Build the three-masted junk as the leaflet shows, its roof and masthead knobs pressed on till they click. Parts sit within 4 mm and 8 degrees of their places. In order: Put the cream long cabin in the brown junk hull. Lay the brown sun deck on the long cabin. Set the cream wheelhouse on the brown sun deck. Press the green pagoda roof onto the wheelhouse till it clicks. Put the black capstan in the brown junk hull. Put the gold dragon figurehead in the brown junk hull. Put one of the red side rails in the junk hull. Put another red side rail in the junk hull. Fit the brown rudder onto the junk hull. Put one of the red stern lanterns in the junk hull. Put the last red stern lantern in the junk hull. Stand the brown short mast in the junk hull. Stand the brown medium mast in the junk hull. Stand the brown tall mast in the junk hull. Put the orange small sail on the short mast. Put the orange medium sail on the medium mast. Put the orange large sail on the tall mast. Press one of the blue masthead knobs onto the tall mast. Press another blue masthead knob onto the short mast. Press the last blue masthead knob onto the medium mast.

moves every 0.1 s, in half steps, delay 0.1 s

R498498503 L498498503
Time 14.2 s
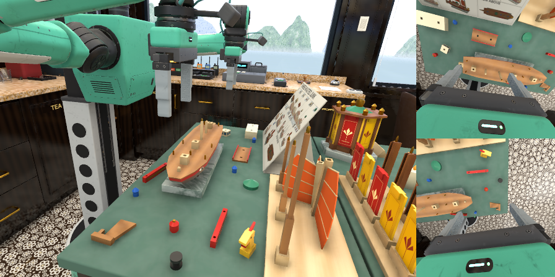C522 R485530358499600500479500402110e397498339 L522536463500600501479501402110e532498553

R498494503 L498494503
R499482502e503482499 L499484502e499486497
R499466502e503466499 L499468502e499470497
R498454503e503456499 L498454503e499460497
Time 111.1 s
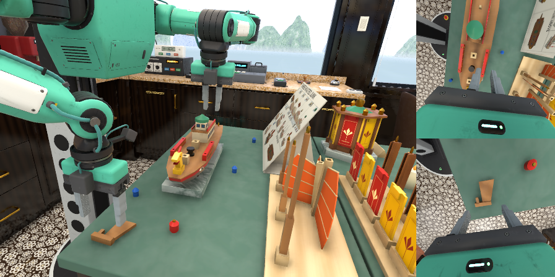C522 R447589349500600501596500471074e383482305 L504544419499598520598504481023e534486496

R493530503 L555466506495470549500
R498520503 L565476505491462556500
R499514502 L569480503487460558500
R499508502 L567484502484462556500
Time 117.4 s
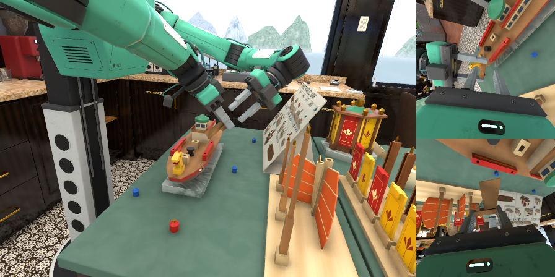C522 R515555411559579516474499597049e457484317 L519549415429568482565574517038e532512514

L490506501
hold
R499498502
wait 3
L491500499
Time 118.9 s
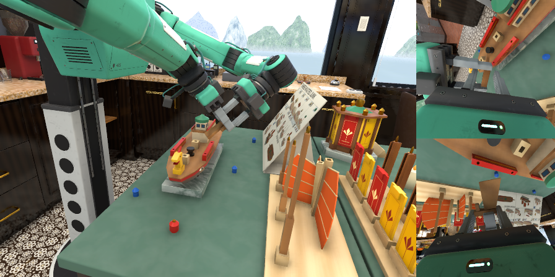C522 R514555411559579516474499597049e456485317 L511555412429568481566574517038e530517513

L496500502
L498498503500500500462
hold
hold
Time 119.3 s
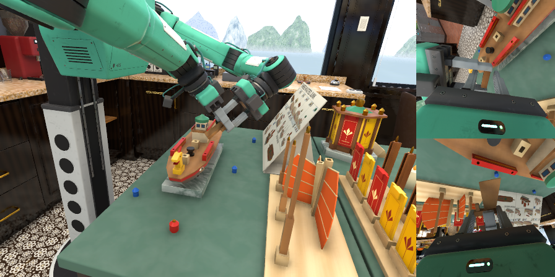C522 R514555411559579516474499597049e456485317 L511555412429568482566574517025e530517513

hold
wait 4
R501500503500500500517
hold
hold
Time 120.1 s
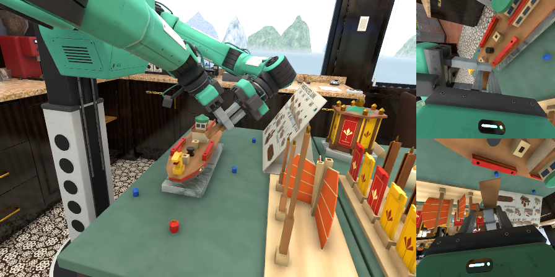C522 R514555411559579517474499597055e456485317 L511555412429568482566574517013e530517513

hold
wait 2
R492490502
R484478499
R476462497
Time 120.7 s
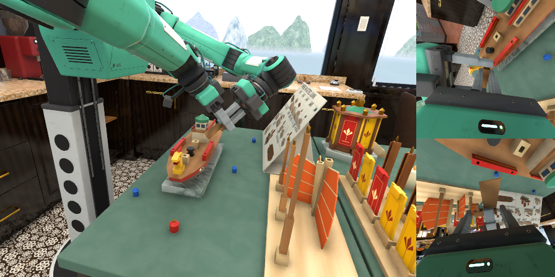C522 R514554411559579517474499597066e456484316 L511555412429568482566574517013e530517513

R468454494
R467466489498500503500
R467484484497500512500 L499496502
R462508474492500528500 L499488502
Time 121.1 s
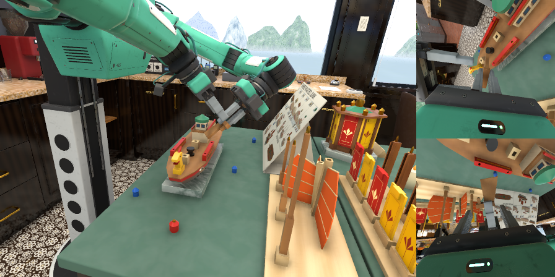C522 R508547409559579516474499597066e451480314 L510555412429568482566574517013e530517513

R453524466487500544500 L500476504
R445530459485500554500e504454505 L500462512500502496500
R443528460485500559500e513458510 L499452525501504494500
R448524463486500553500e512474507 L496454552502508489500
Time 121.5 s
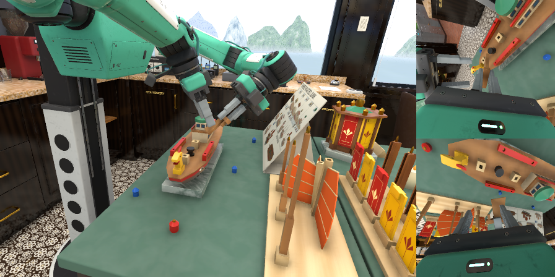C522 R499551401534594510474499597066e449472313 L511551412429568482566573517013e531515513

R454520469488500542500e510492506 L497464581503510483500
R467512477491500530500 L497474607505514477500
R478508486494500517500 L496484623506516475500
R487504494497500508500 L498494628505518470500
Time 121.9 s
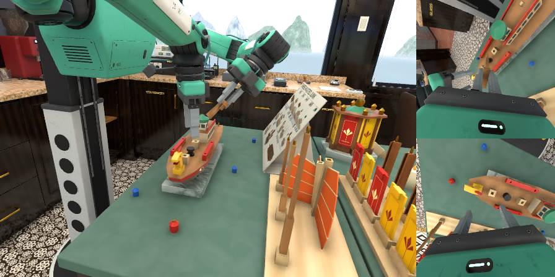C522 R490555394503600502474499597066e451469314 L510543428437577488576564513013e533507526

L498500628504520467500
L498504628504522467500
R499498502 L499510629502522466500
L501514628501522465500
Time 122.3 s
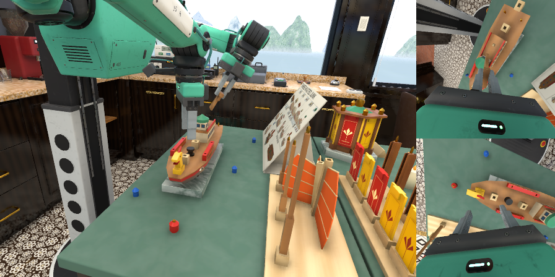C522 R488556393500600501474499597066e451469314 L510543455456590498590544503013e532500548

L500518625501520465500
L498524624500520467500
L499530619497518470500
L499536610498516473500
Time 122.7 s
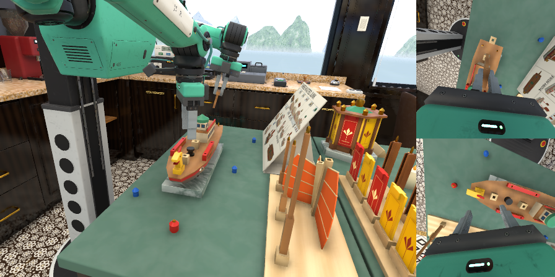C522 R488556393500600501474499597066e451469314 L511547481481598502597520488013e522496573

L497544595498514477500
L498550567499510483500e443496566
L498556541500508488500
L501562517
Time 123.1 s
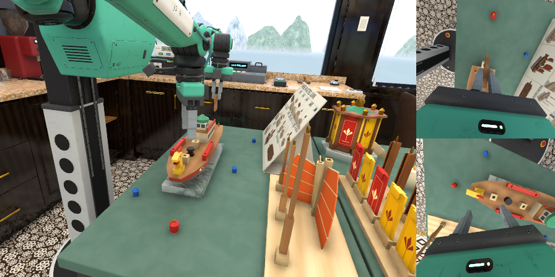C522 R488556393500600501474499597066e451469314 L510556501497600501597503478013e507495593

L500562504
L498550499
L496534500498500499500
L496522500
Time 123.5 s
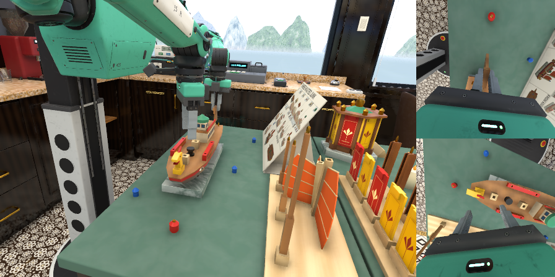C522 R488556393500600501474499597066e451469314 L511569504500600501597501476013e505500594

L497516501
hold
hold
hold
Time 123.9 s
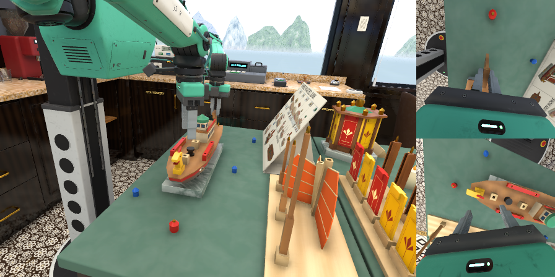C522 R488556393500600501474499597066e451469314 L510573504500600501597500476013e504501594

L499498502
hold
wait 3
R498500499 L497498498
L498498496
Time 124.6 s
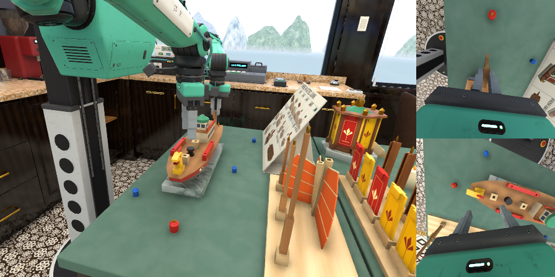C522 R488556393500600501474499597066e451469314 L511573504500600501597500476013e504501595

R497500498
hold
hold
hold
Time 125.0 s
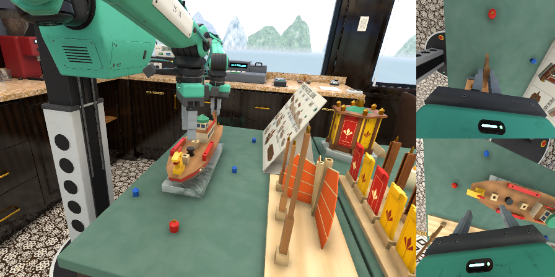C522 R488556393500600501474499597066e450469314 L511573503500600501597500476013e504501594

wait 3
L496502495
L495506490498498499500
L494508487496498500500
L492510486
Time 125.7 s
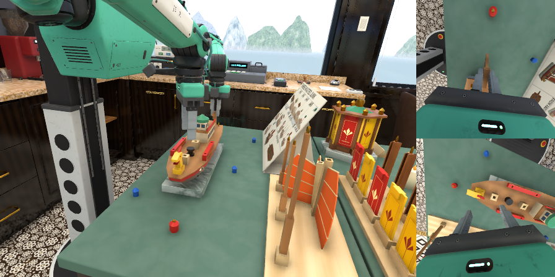C522 R488556393500600501474499597066e450469314 L510574502500600500597500477013e505502593

L493510489497500501500
L495512492
L498512496
L498512499
